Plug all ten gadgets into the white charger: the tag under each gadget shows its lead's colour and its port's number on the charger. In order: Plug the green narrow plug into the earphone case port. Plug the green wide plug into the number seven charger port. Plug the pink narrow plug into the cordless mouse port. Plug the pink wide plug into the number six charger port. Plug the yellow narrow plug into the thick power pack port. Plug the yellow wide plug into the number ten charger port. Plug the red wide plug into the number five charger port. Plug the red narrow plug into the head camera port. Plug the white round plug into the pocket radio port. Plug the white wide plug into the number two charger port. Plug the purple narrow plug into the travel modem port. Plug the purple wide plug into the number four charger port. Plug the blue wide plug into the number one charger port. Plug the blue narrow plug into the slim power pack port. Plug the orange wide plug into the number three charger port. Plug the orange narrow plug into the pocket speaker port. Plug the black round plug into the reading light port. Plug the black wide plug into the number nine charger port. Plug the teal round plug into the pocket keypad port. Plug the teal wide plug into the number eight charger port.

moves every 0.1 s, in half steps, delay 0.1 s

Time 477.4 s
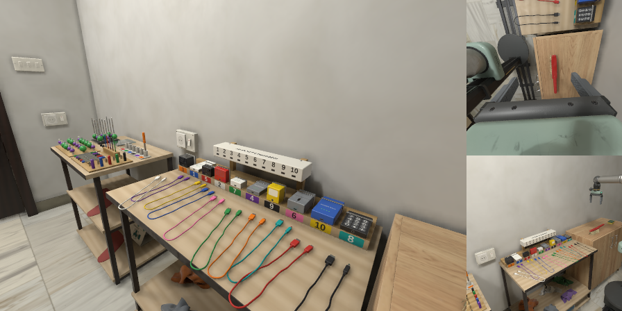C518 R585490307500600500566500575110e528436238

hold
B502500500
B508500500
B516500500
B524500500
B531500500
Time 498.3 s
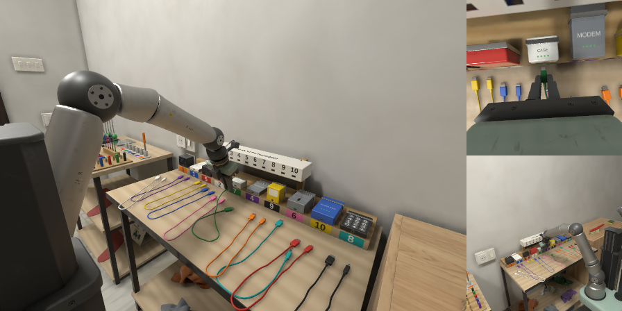C518 R499593437524593529576501435012e432504355

R511500508
R509500508
R509500508
R510500512
R513500515503500496500
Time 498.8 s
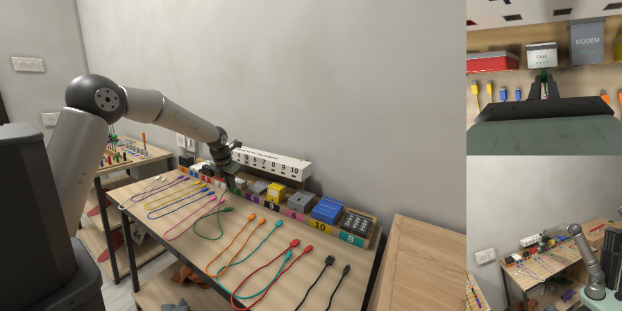C518 R501593438523593528576501435012e434506357

R515500517506500493500
R516500520507502493500
R511500515505500497500
R512500513502500498500
R508500510
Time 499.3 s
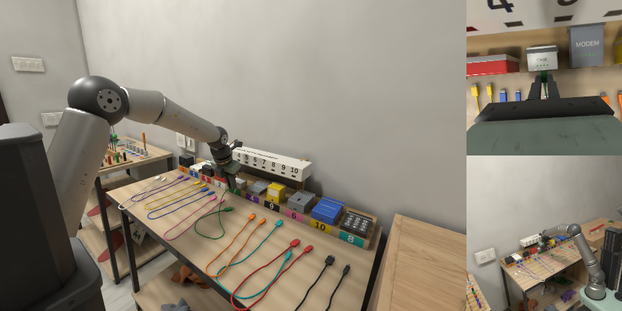C518 R501593439524593528576500435012e434506358

R503500505
R502500500502500498500
R498500498
hold
hold
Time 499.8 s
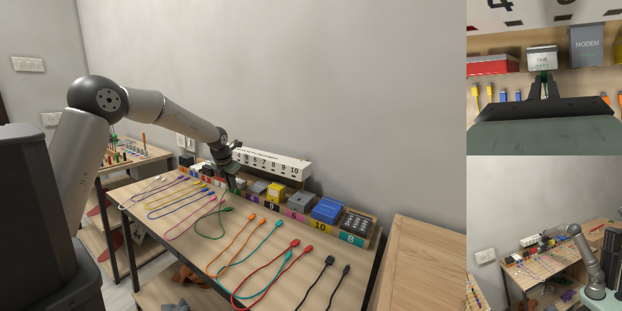C518 R501593439525592529576500435012e433506357

R498500498500500502511
hold
hold
hold
R496492497
R492476490
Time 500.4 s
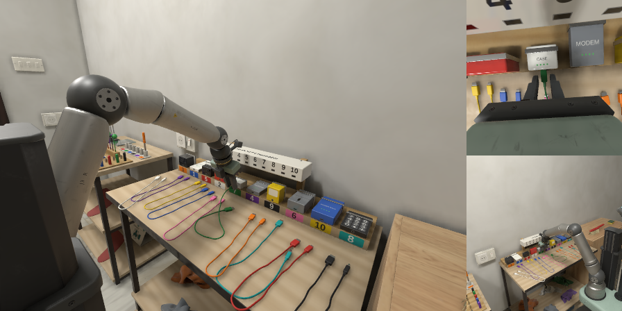C518 R501593439524593529576501435023e433505356

R484466478500506500500
R477464463500518500500
R478472450498528500500
R485486446498534500500
R489496445500534500486
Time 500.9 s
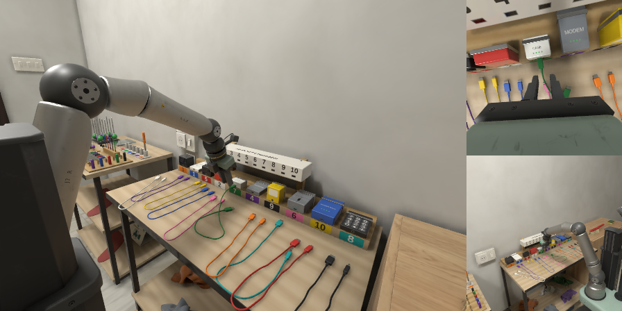C518 R496585429528593524565500424023e426500348

R493500445500534500500
R496504442498532500492
R494510440498528500500
R498514453500518500500
R503520474500508500500
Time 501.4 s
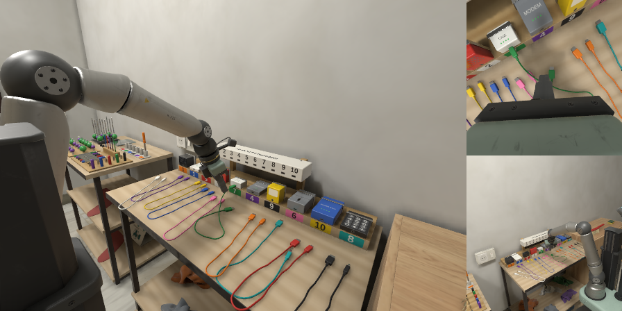C518 R494586413534593515540500408000e421497339

R504518491
hold
hold
hold
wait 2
R502508502500500500529
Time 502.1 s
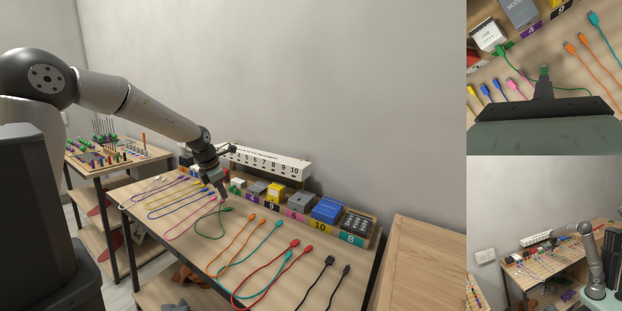C518 R495589411535593514538500408000e422497340

R505516503
R505520503
R505522503
R507534504
R509546504
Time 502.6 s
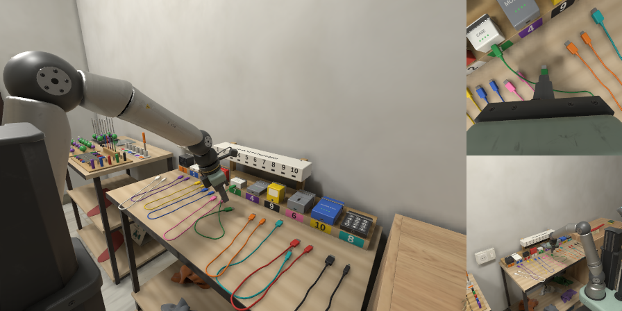C518 R496594412535593514538500408006e423498344

R506542501
R502530500
R500516500
hold
hold
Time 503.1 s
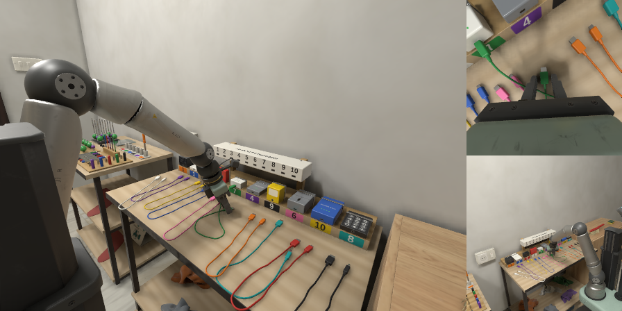C518 R497602412535593514538500408029e424500348

R500504500498500500471
hold
hold
hold
R500500498
R496486497
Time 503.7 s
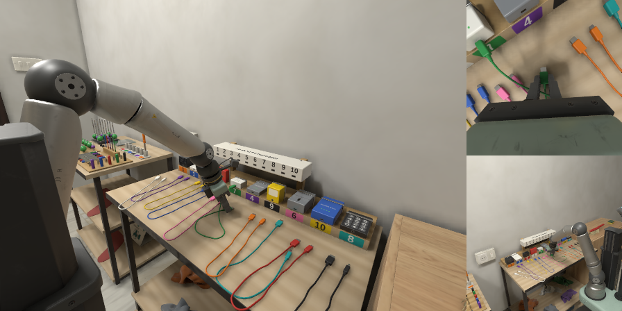C518 R497602413535593514538500408016e424500348

R493470496
R491460496
R491464496
R493480496
R498494500
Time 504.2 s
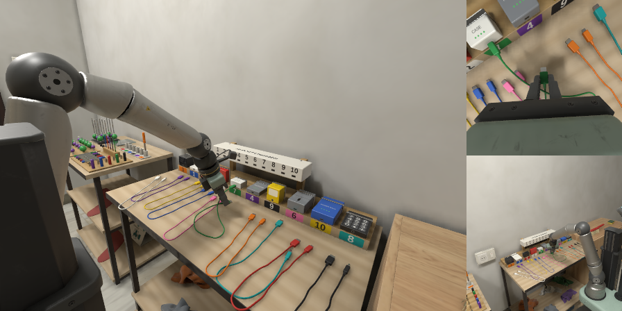C518 R495594412535593514538499408016e422498343

hold
hold
hold
R511486504
R527472510502496500500
R540458514502484500500
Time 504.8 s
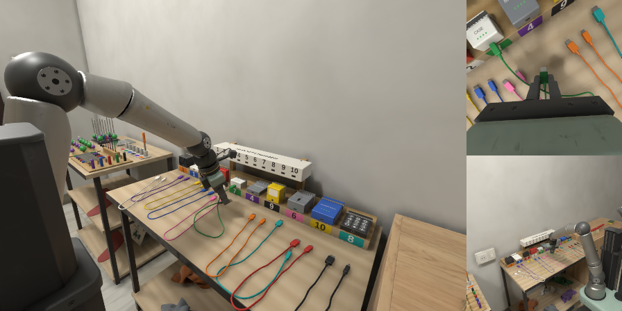C518 R497592412535593514538499408016e423498343

R549448518500474500500
R553444521500468500500
R550446523500466500500
R553446521502464500500
R554450524502464500500
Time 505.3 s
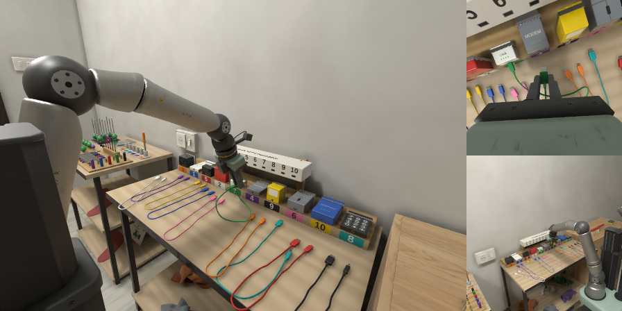C518 R510577418529593523562500421016e430500345

R554458527500472500500
R550470533500480500500
R539486530e538520524
R524498523
R512502513
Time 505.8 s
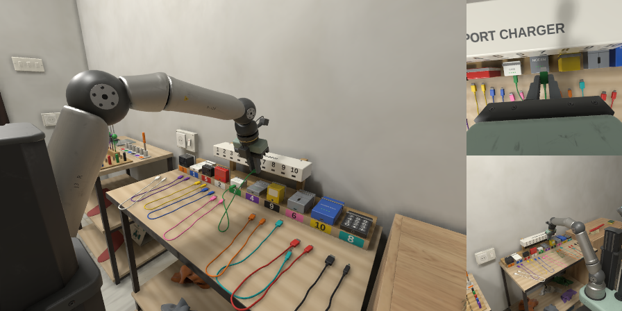C518 R523569425524593529576501435016e440505352

hold
hold
hold
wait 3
R507500504
R512500509500498500500
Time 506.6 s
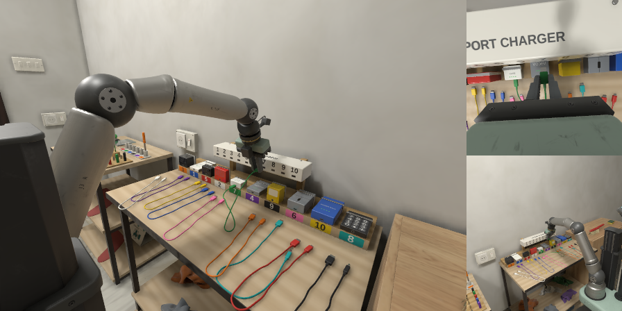C518 R524569427524593529576501435016e441506353

R512502511
R508500510
R510498510
R510500510
R510500512502500498500
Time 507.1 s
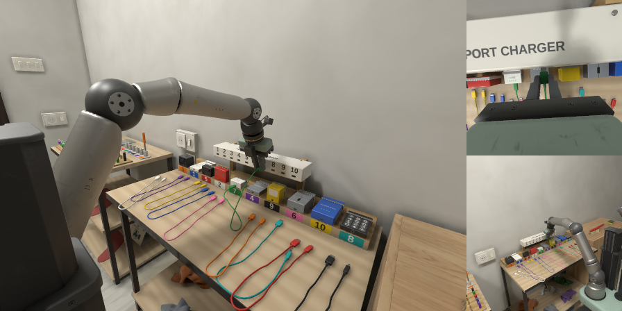C518 R527569429523593529576501435016e444508355

R511500515503500496500
R513500515505500495500
R511500515506500493500
R513500515503500495500
R512500513502500498500
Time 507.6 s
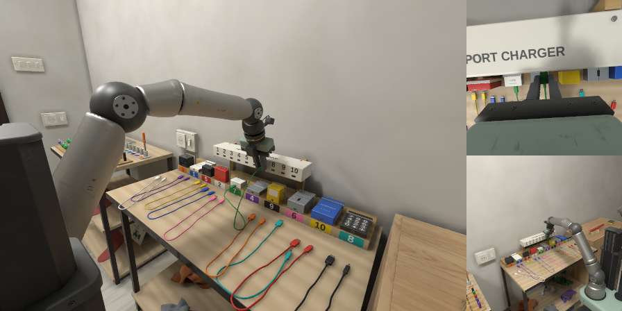C518 R528569430524593529576500435016e445509356

R508500510
R505500505
R502500502503500496500
R498500498500500498500
hold
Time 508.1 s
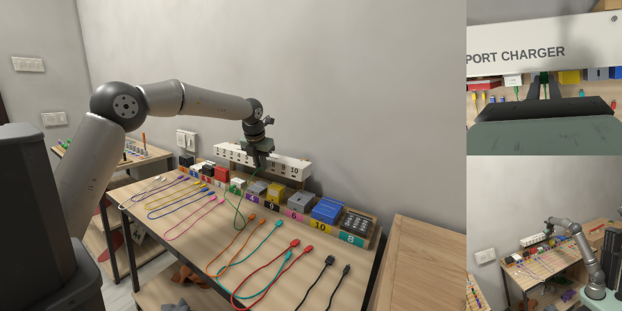C518 R528569430524593529576501435016e444508356

hold
R498500498500500502511
hold
hold
hold
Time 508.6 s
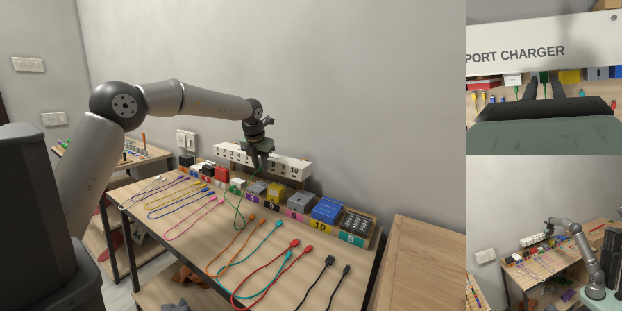C518 R528569430524593529576501435027e444508355

R497490495
R490472490
R469472481
R442488474498496500500
R419512475498492500500
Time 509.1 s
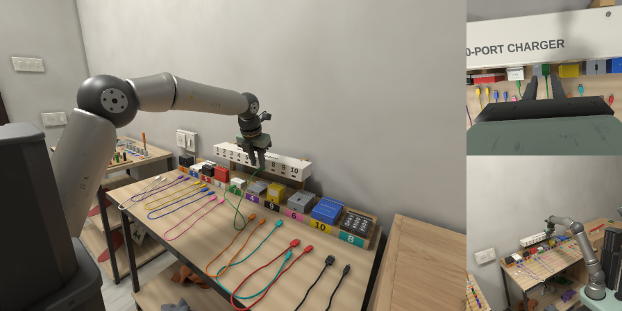C518 R520565426524593529577500436027e438504350

R409536485500488500500
R406554493500488500492
R409564493498488500500
R419566496498488500481
R433564498500492500500
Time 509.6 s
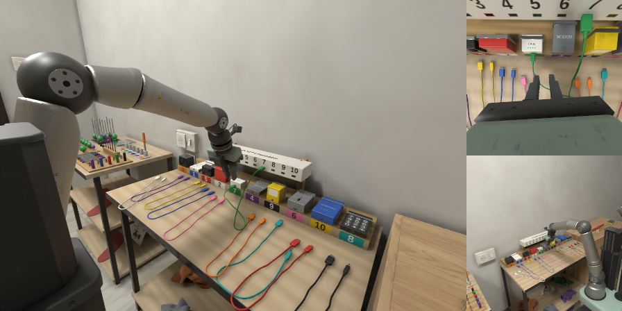C518 R496579423521593531584499445000e427498340

R453554500500496500500
R477542503
R493526503
R500510502
hold
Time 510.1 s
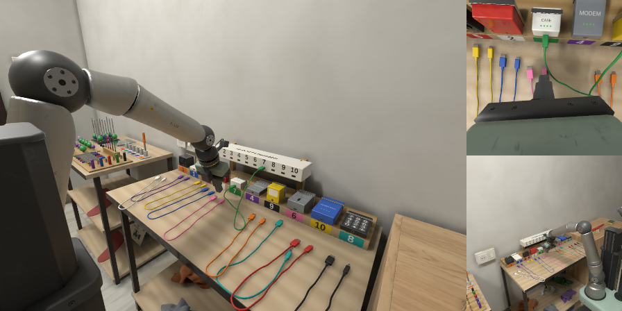C518 R490589424521593532585499447000e426498341

hold
R500500500
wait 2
R502520509500498502500
R503538517
R506544511
R506536499502498500525
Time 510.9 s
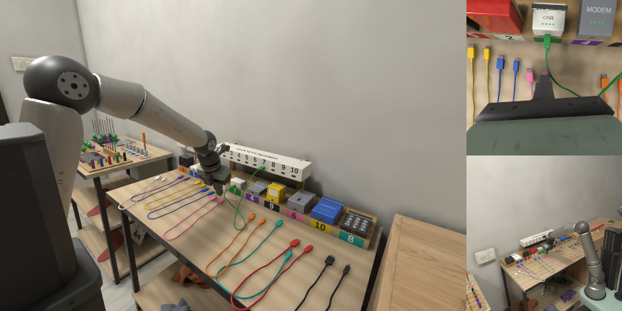C518 R490596426519593532585500448000e428499345

R505522497
R502506498500500500500
hold
R500502500
R500514500
R500526500
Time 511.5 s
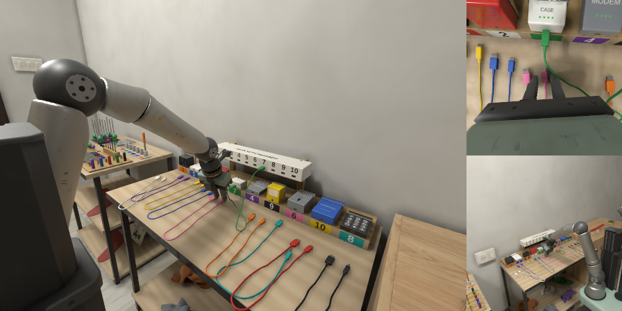C518 R491599426519593532586500448025e430500347

R500518500
R500506500
hold
R500504500500500500475
hold
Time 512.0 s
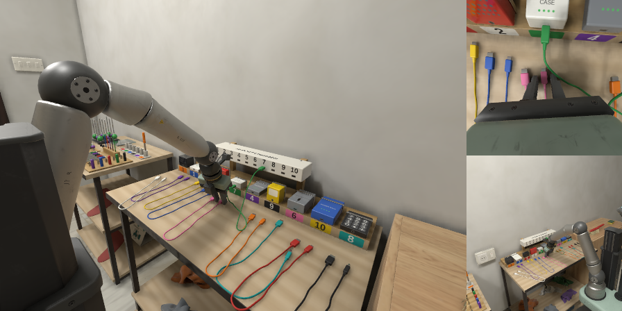C518 R491602426519593532586500448020e430501348

hold
hold
R498494500
R495478497
R495464493
R494462489
